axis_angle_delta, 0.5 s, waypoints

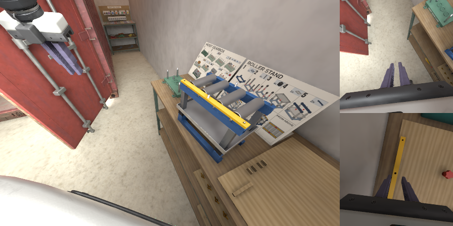R 313 -756 71, -13 -11 -99, -68 74 1, 38. L 445 464 345, 26 15 -95, 31 -95 -7, 16. Base. Head 15 45. Camera 148 22 530, 68 19 -71, 27 -96 0

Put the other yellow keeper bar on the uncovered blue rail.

right position: -0.8 -1.3 -0.6; rotation: -0.08 -0.05 -1.00 4.0
left position: 0.0 0.0 0.0
base: 0.0 0.0 0.0
